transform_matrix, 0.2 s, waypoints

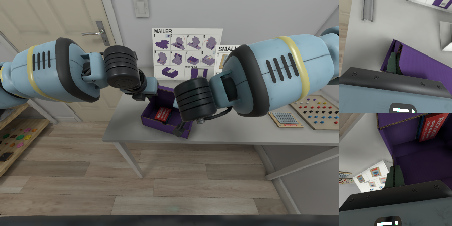R 519 -92 147, 65 -20 -73, 35 94 5, 2. L 580 82 154, 56 -12 -82, -13 -99 5, 2. Base. Camera 217 0 449, 67 0 -74, 0 -100 0
right matrix: -0.676 0.345 0.651 0.519 0.283 0.937 -0.203 -0.092 -0.681 0.047 -0.731 0.147; gripper: 0.002
left matrix: 0.815 -0.133 0.564 0.580 -0.082 -0.990 -0.115 0.082 0.573 0.048 -0.818 0.154; gripper: 0.002
base: 0.000 0.000 0.000

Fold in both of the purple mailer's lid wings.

right matrix: -0.569 0.330 0.753 0.507 0.238 0.943 -0.233 -0.090 -0.787 0.047 -0.615 0.128; gripper: 0.001
left matrix: 0.722 -0.141 0.678 0.568 -0.060 -0.988 -0.142 0.087 0.690 0.062 -0.721 0.140; gripper: 0.000
